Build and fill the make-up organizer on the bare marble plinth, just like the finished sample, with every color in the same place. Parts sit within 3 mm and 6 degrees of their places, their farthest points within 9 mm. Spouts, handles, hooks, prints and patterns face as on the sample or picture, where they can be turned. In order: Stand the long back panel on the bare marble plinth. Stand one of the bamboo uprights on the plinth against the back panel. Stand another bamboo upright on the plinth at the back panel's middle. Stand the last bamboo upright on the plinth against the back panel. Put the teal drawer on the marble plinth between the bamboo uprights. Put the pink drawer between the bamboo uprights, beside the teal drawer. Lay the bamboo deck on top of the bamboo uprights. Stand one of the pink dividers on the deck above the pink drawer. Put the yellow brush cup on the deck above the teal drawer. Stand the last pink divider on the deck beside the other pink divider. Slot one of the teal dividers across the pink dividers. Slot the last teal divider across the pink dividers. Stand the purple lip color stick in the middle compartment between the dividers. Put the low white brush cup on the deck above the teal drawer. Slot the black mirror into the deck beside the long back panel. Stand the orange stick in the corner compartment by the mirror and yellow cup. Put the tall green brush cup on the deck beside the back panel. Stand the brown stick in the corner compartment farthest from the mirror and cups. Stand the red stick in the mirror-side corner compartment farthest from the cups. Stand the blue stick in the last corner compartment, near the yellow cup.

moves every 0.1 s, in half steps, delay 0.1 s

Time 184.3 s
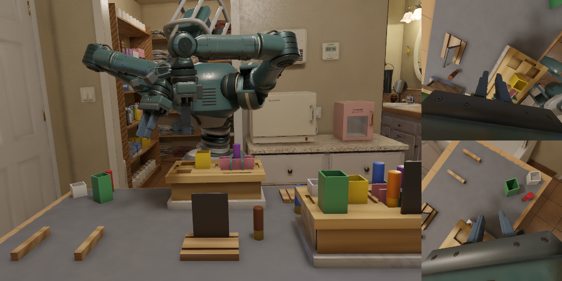C511 R441540487462586467434500575031e397475541 L477533448500600500486500599016e547480474

B500502477
B500501489
hold
hold
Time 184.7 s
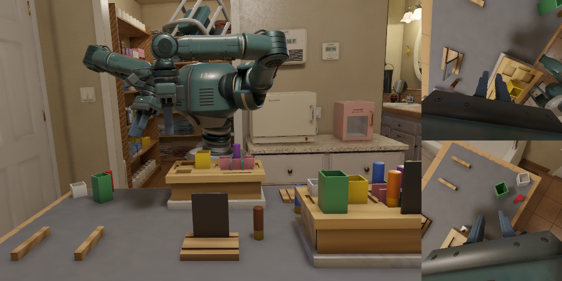C511 R436540490460586469439500579031e396475545 L470533449500600500491500600016e542480471

R474516504505502494531 L517510475500502500510 B500500500
R443530509509504486500 L532518449500506500500
R418544513513504481500 L545528426500508500500
R409550514515504479500 L551532416500510500500
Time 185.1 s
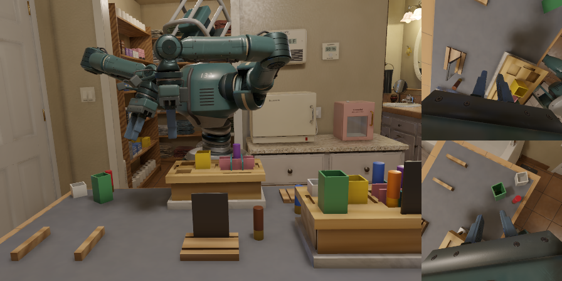C511 R429545491465590474440500580046e387480551 L475535442500600500494500600026e545483470

R407552515516506478500 L555534413500510500500
R407550515516506478500 L555532413500512500500
R406550516514506478500 L555532413500512500500
R406550516514506478500e462536553 L552534415499510498500
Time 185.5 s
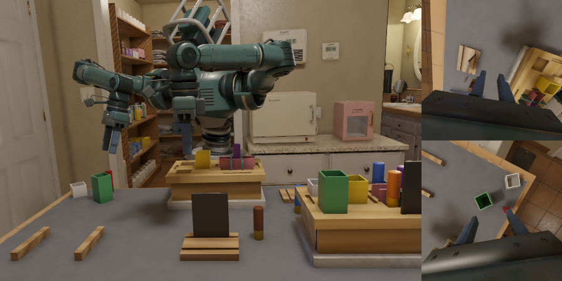C511 R409555495479597486443500582062e375489563 L486542423500600501502499600026e546489469

R406550516515506477500e472532543 L543542430497508500500
R411550513514506478500 L533548447497506500500
R425556510512504482500 L518540470
R444558508508504487500 L506526488500502500500
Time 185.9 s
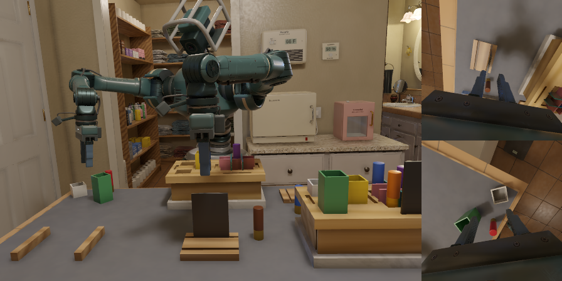C511 R390566498495600497447500585062e370497570 L495551410500600500507500600026e543495468

R469546505505502494500 L500512497
R487526502
R500512500500500500500
R500504500
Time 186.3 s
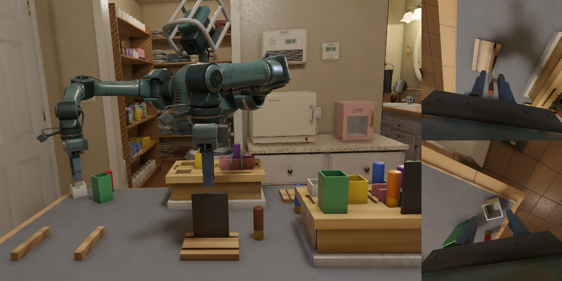C511 R384575499500600500448500585062e370501570 L495553409500600500508500600026e542496468

hold
hold
hold
R500512503500496500500
R498526504500494500500
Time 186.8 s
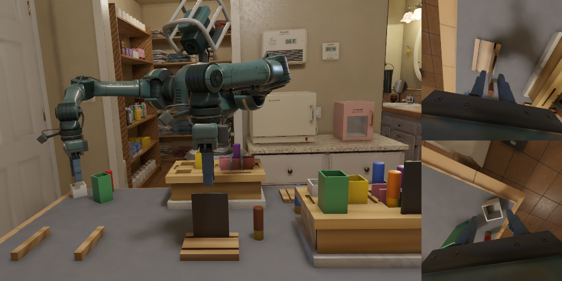C511 R384576499500600500447500585062e370501570 L495553409500600500508500600026e542496468

R500538503
R500540500
R500536500
R500528500
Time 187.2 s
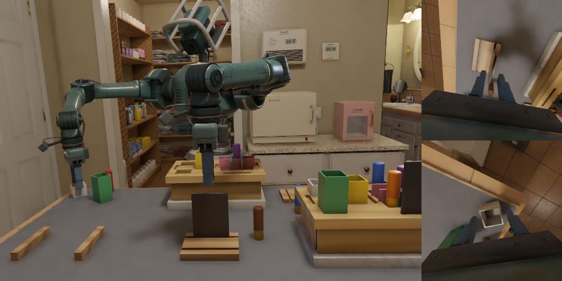C511 R384583500500600500446500584062e370504570 L495553409500600500508500600026e542496468

R500518500
R500510500
R500504500
hold
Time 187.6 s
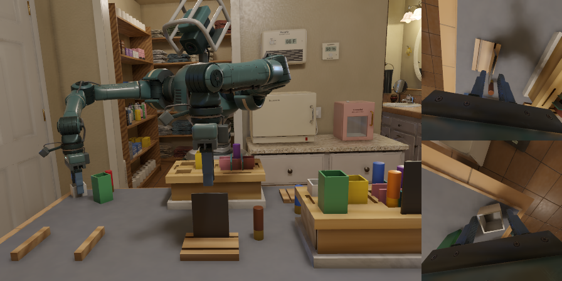C511 R384586500500600500446500584062e370506569 L495553409500600500508500600026e542496468

R500500500500500500460
R500500500500500500460
R500500500500500500460
R500500500500500500460
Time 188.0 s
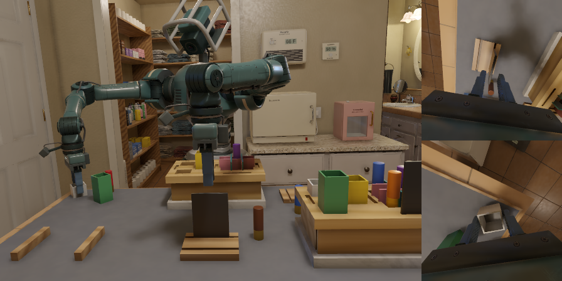C511 R384586500500600500446500584046e370506569 L495553409500600500508500600026e542496468

R500500500500500500460
R500500500500500500490
R500500500500500500490
R500500500500500500490
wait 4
R500472500
R504442499
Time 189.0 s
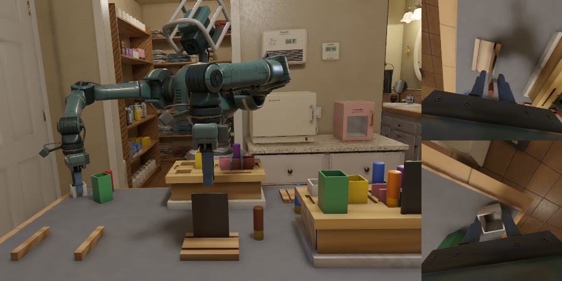C511 R384585500500600500446500584043e370505569 L495553409500600500508500600026e542496468

R522416499500494500500
R540408498500488500500e502454503
R564416496498482501500e509452491
R583430495498476501500e513464481
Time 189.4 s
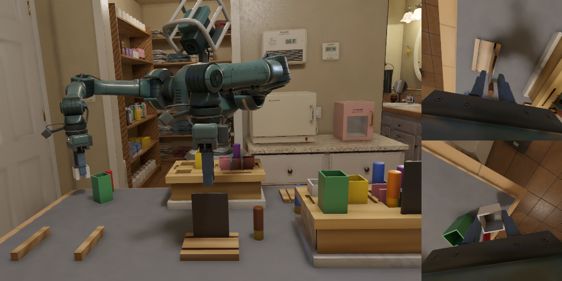C511 R392567499500600499439500580043e370496570 L495553409500600500508500600026e542496468

R597448494497472500500e518474470
R603460492497472500500
R606468490497470500500
R609472490499470498500
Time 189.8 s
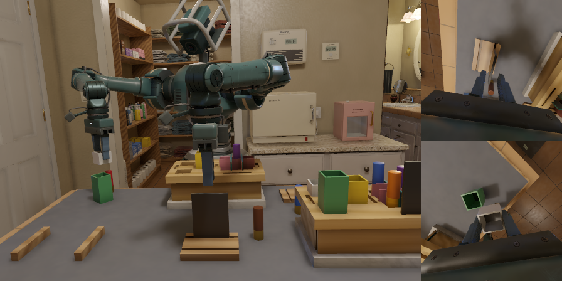C511 R413557497500600497424501565043e375491562 L495553409500600500508500600026e542496468

R607472491499470498500
R609472493497470500500
R609472493496468498500
R609472493496468498500
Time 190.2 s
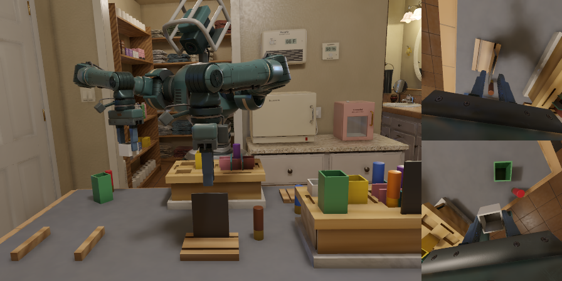C511 R436551496501600496412503547043e383488551 L495553409500600500508500600026e542496468

R607472491499470498500e558478448
R609472490499470498500
R609472490496470498500
R607476491496470498500
